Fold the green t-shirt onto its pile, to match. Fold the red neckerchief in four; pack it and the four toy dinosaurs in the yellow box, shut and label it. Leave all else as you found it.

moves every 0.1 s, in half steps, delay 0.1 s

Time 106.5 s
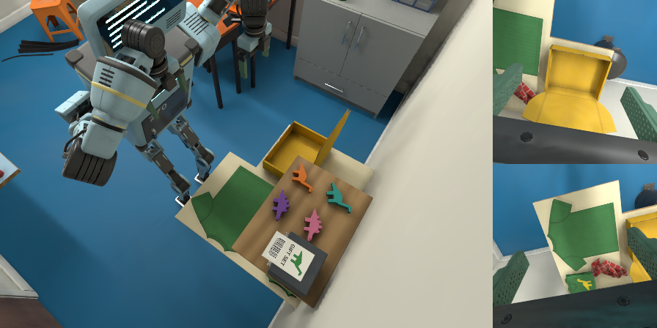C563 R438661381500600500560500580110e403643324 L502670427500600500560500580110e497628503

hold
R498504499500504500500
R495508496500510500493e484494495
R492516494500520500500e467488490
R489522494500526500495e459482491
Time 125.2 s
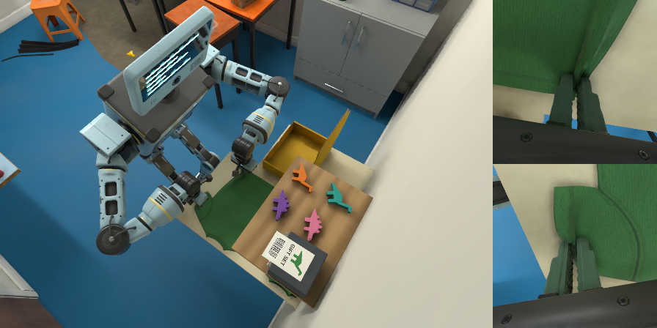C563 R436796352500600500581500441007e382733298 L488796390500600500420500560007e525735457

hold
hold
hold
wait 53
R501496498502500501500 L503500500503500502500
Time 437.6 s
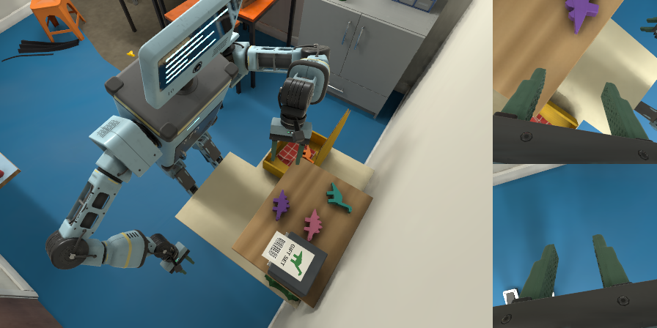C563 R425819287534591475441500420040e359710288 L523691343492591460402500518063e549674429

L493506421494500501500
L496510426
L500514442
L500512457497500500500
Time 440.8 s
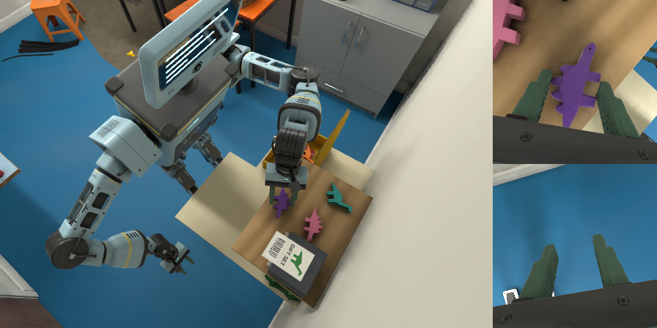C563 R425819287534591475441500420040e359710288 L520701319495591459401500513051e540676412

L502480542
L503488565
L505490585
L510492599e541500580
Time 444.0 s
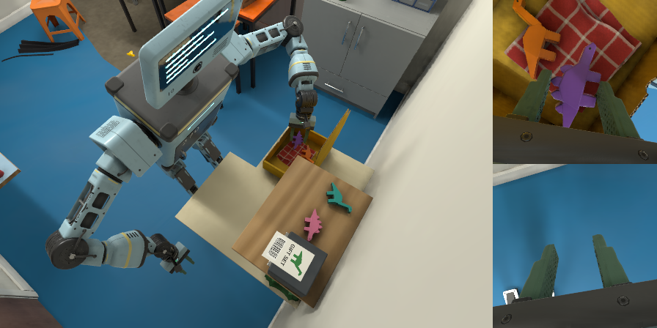C563 R425819287534591475441500420040e359710288 L551784423493594466402500522051e538704512

hold
hold
hold
L498504499
L498510499
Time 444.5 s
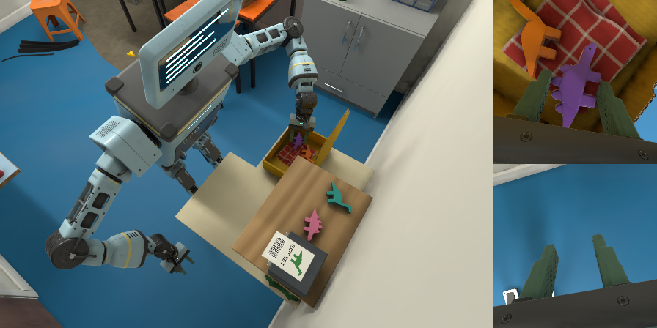C563 R425819287534591475441500420040e359710288 L551784423493594466402500522051e538705512

L497516500
L498520499
L500522500
L500522500
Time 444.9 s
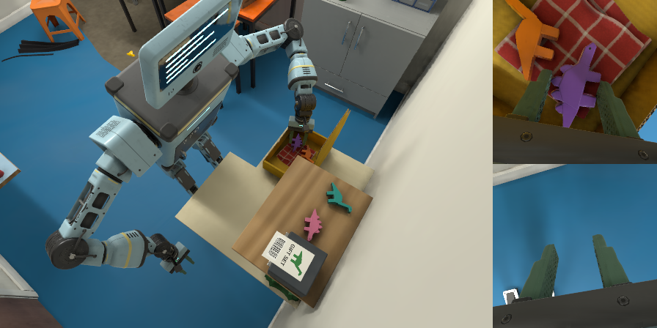C563 R425819287534591475441500420040e359710288 L550789423493594467402500522051e539706511

L498516499
L498510499500500500515
L500506500500500500507
hold
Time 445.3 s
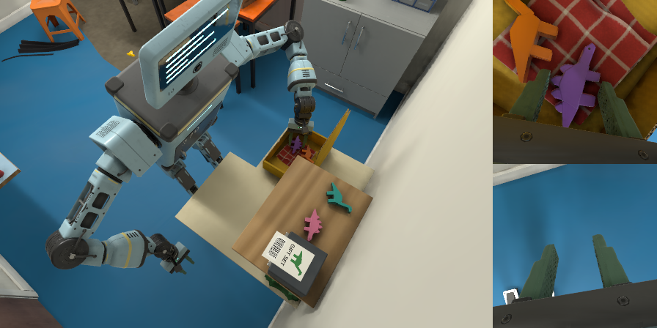C563 R425819287534591475441500420040e359710288 L550791423493594466402500522058e539707510

hold
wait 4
L502492501
L502482501
L502470501
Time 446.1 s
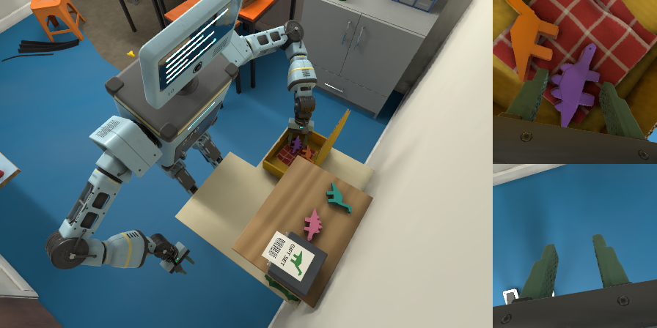C563 R425819287534591475441500420040e359710288 L550790423493594467402500522058e539707511

L502458501
L500448500
L500440497
L497430488
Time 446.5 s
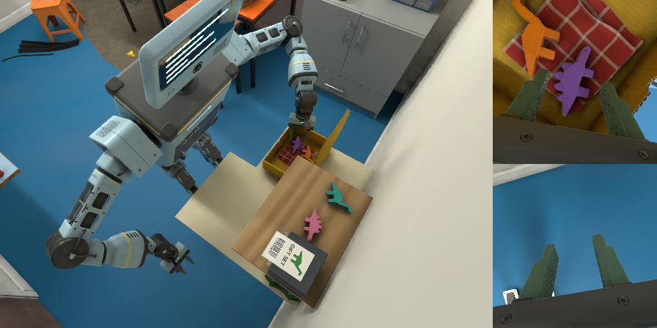C563 R425819287534591475441500420040e359710288 L551779423493594466402500522058e538703513

L492422478
L487414467
L483410459
L482408455
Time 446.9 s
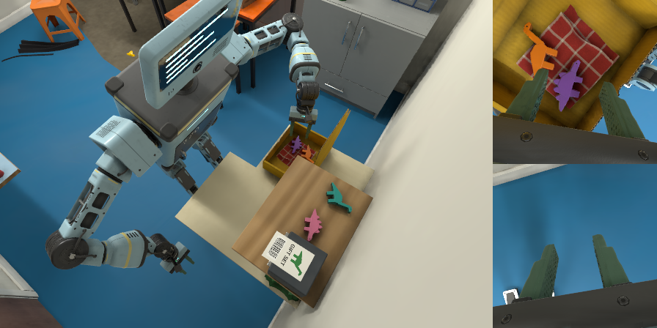C563 R425819287534591475441500420040e359710288 L548760416493594466402500522058e540700511

L482406455e529484459
L483408457
L485410458499498502500
L483410459497496500500
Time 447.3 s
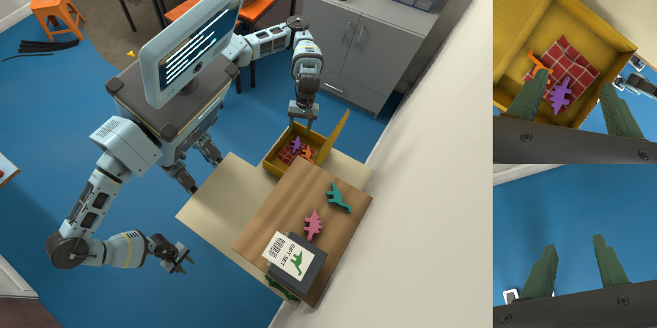C563 R425819287534591475441500420040e359710288 L545739407493594466402500521058e546697502

L485408458496496502500
L483408457496496502500
L483410454497494500505
L482414451497494500500e525468436
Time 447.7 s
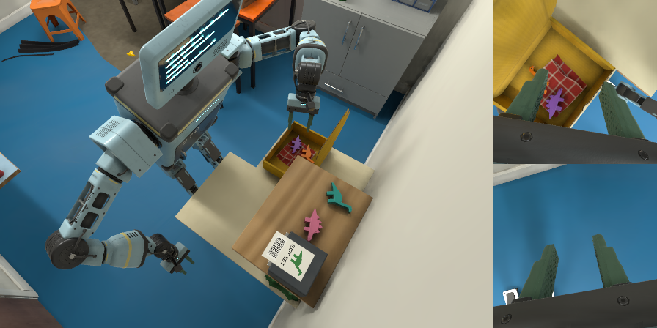C563 R425819287534591475441500420040e359710288 L541719397494593463401500517059e552693490

L484422449496496502500e519462436
L488430447496496502497
L490440444494496501500
L496448436494496501500
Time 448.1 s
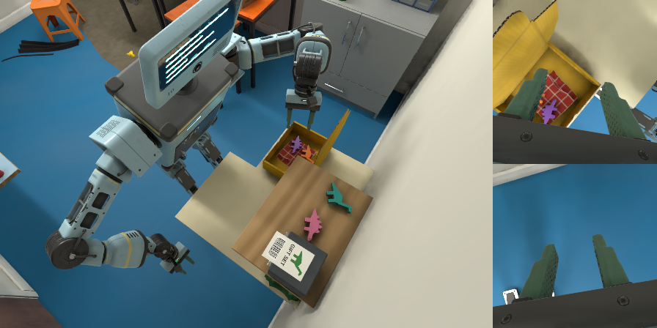C563 R425819287534591475441500420040e359710288 L538702383494591459401500513060e556685476

L505454425494496501500
L515458413494496501500
L524462404493496499500
L529470404493496499505
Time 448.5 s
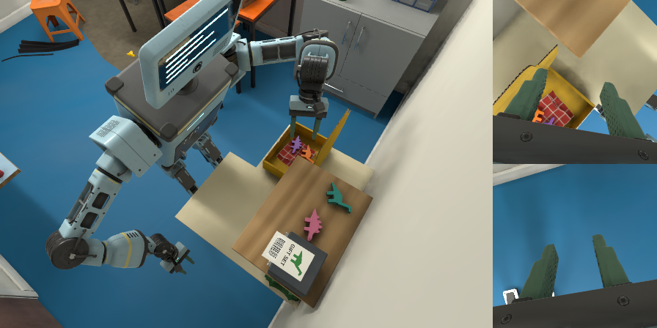C563 R425819287534591475441500420040e359710288 L541694367495590456401500511060e557680458

L532478406493494499500
L535490413
L536498421497496500497
L538502425497496500500
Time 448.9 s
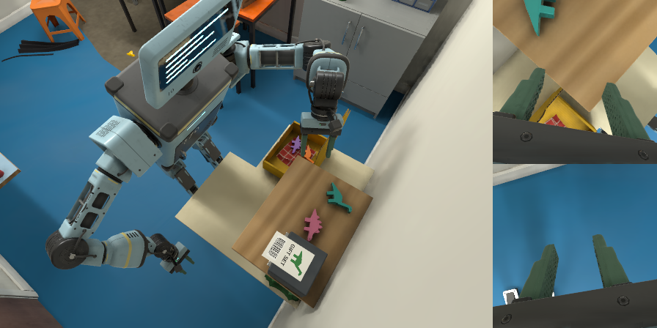C563 R425819287534591475441500420040e359710288 L548691348496589454400499507063e554678442

L538504428496494499500
L540508429
L540510435497496498500
L535512449
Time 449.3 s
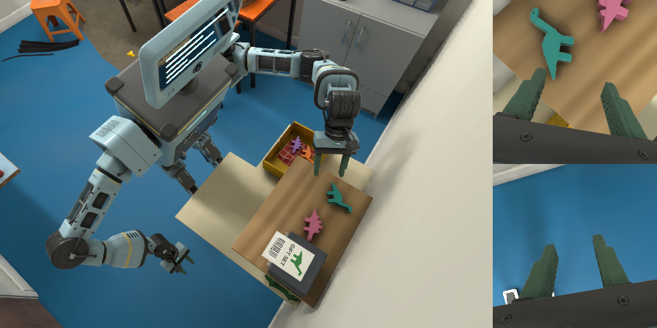C563 R425819287534591475441500420040e359710288 L556693333497588452400499504062e550677429

L527512465498496499500
L518508483
L506502495
hold
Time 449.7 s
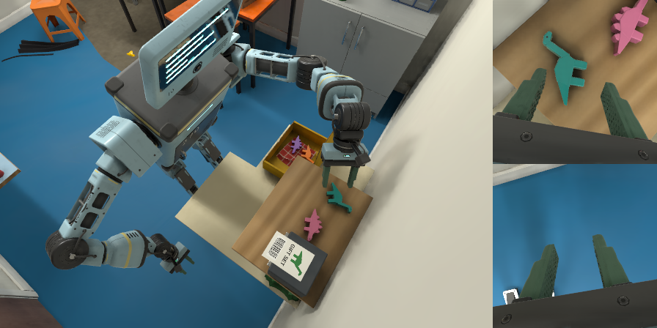C563 R425819287534591475441500419040e359710288 L560694328499588452400500503062e548676424

hold
L502512494502498501500
L503524487504496501503
L503536482506496499500
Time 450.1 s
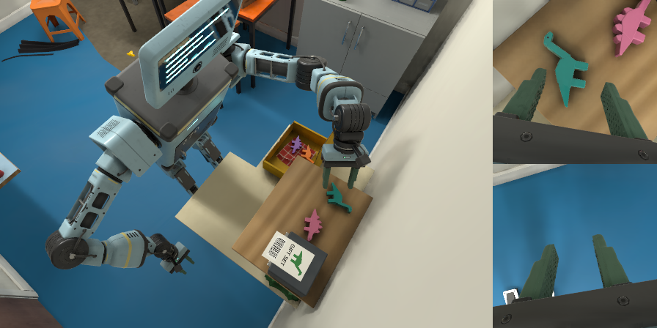C563 R425819287534591475441500420040e359710288 L560697327499588453400499501065e547677423

L503538482507494498495
L503538487506496499500
L501532493
L501524498
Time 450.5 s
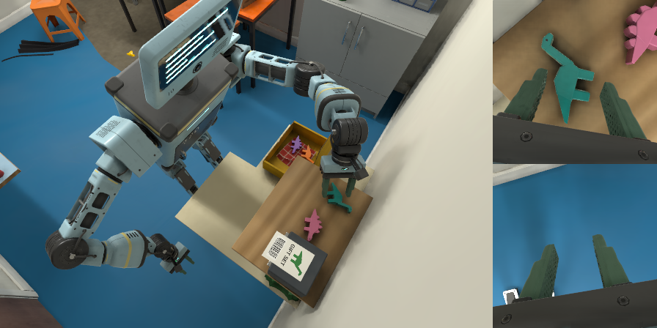C563 R425819287534591475441500420040e359710288 L561705324500590456400500499060e546680420

L500514500
hold
hold
L501500498500500500468
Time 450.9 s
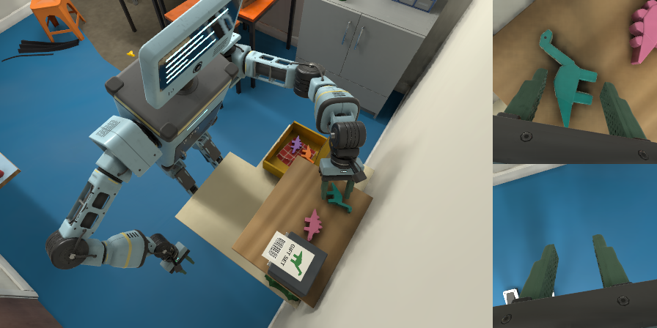C563 R425819287534591475441500420040e359710288 L561706324501590456400500499060e546681420

hold
L500500500
hold
hold
